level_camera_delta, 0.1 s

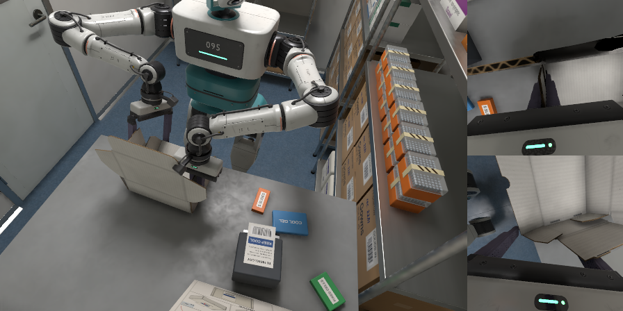R -239 737 645, -11 95 -30, -62 -31 -72, 127. L -61 740 447, -5 99 -13, -94 0 35, 5. Base. Camera 786, 6 77 64, 100 -7 0

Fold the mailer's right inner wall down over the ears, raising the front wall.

R496486486500500500501 L500500500500500500495 B500500500
